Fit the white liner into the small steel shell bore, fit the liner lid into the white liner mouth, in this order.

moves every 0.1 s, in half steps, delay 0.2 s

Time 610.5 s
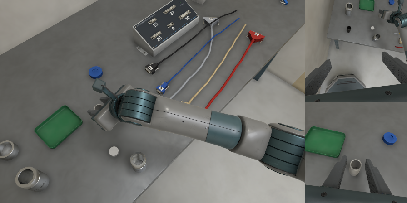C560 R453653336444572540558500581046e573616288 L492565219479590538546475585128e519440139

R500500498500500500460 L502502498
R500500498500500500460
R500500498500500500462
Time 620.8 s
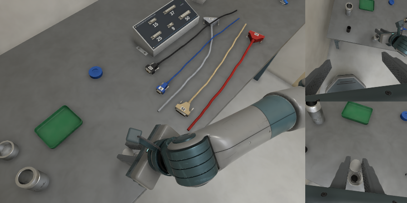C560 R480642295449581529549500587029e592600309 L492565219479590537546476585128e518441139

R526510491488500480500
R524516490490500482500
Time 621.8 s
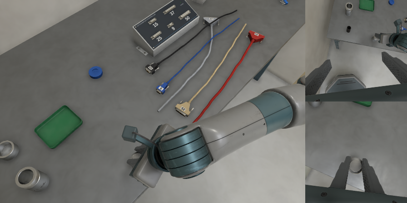C560 R486647293461590522549500587029e590599310 L492565219479590537546476585128e518441139

R500506498
hold
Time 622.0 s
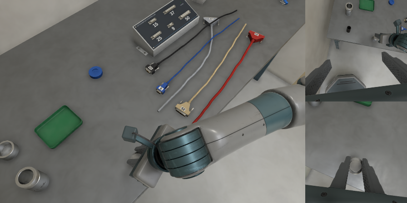C560 R486648293461590522549500587029e590599310 L492565219479590537546476585128e518441139

hold
R500504498500500500510
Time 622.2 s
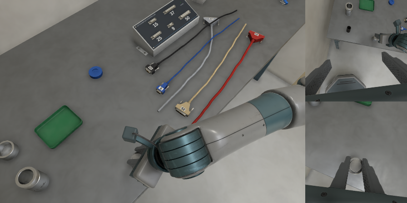C560 R486648293461590522549500587029e590600309 L492565219479590537546476585128e518441139

R500502498500500500509
hold
hold
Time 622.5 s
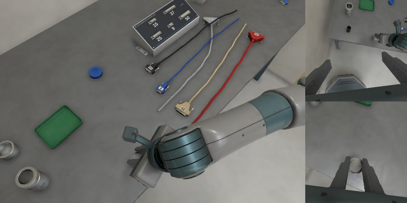C560 R486648293461590522549500587038e591600309 L492565219479590537546476585128e518441139

R502496498
R502482498
R500474498502500500496
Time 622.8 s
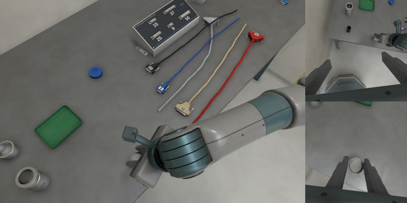C560 R486648293461590522549500587038e591600309 L492566219479590537546476585128e518441139

R500476498
R500488496500500500480
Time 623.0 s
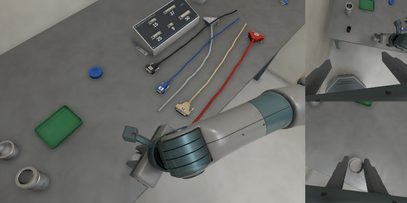C560 R486647293461590522549500587038e590599310 L492566219479590537546476585128e518441139

hold
R500502498
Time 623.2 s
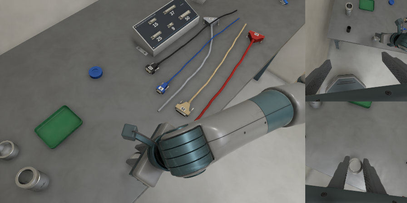C560 R486645293461589522549499587034e590598310 L492565219479590537546476585128e518441139

R500508498
R500512498
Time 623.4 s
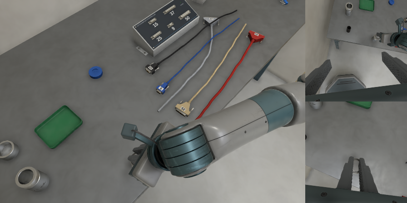C560 R486644293461590522549500587014e590598310 L492565219479590537546476585128e518441139

R500516498
R500516498
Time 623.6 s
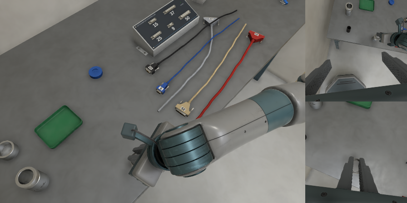C560 R486645293461590522549500587014e590599310 L492565219479590537546476585128e518441139

R500516498
R500512498
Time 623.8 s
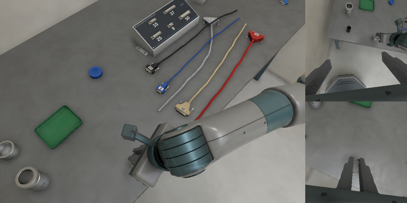C560 R486646293461590522549500587014e590599310 L492565219479590537546476585128e518441139

hold
hold
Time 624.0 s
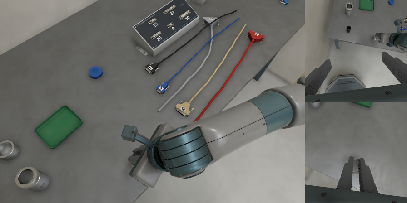C560 R486647293461589522549500587014e590599310 L492565219479590537546476585128e518441139

hold
R502504498
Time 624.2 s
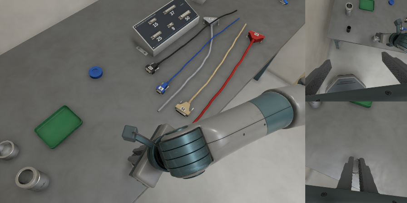C560 R486647293461589522549500587014e590599310 L492565219479590538546476585128e518441139

R504492496500500498518
R508470494
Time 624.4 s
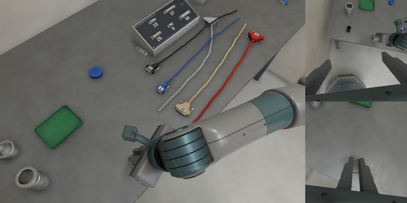C560 R486647293461589522549500587014e590599310 L492565219479590537546476585128e518441139

R514444490500500500540
R528424483500500500534
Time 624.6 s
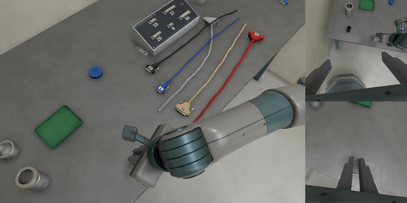C560 R486646293462590522549500587031e590599310 L492566219479590537546476585128e518441139

R543418473500500500522
R549426469
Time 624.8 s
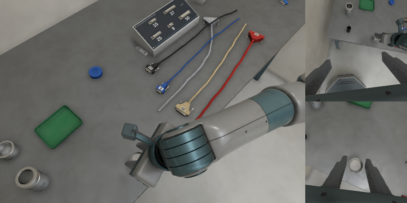C560 R488641292461590522549500587066e590596311 L492566219479590537546476585128e518441139

R547440471e508470516
R538460477
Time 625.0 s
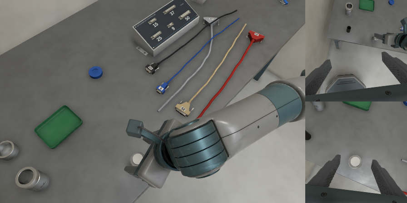C560 R490635291461589522549500587080e591595312 L492565219479590537546475585128e518441139

R526476483
R514488488
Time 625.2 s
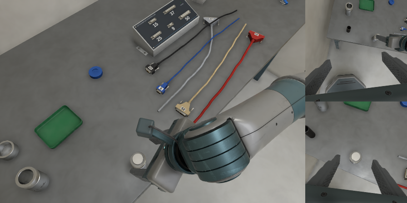C560 R495629288461589522549500587080e592593314 L492565219479590537546476585128e518441139

hold
hold
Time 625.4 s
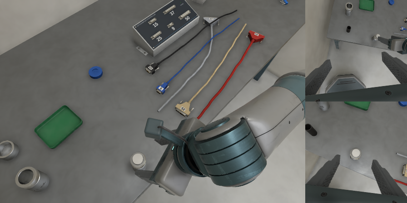C560 R498626287461589522549500587080e593591314 L492565219479590537546476585128e519440140

hold
hold
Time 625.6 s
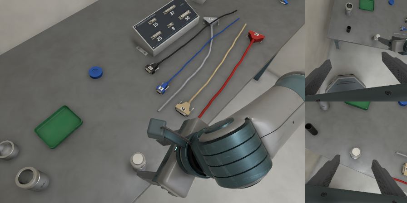C560 R498626286461589522549500587080e593591315 L492566219479590537546476585128e519440140

hold
hold
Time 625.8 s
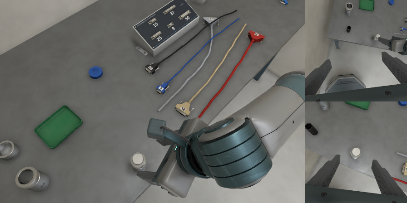C560 R498626286461590522549500587080e593591315 L492565219479590537546476585128e519440140

hold
hold
